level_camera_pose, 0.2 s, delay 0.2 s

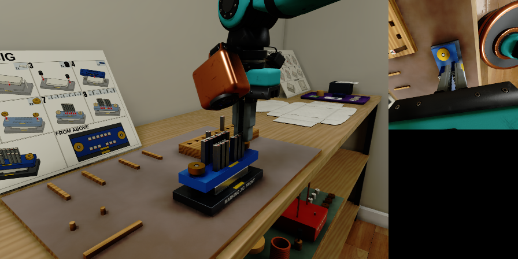R 91 149 481, 0 100 0, 77 0 -64, 9. Camera 258, 0 28 96, 100 1 0
R523537370500600500577500436009

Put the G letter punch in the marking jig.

R523537370500600500577500436019
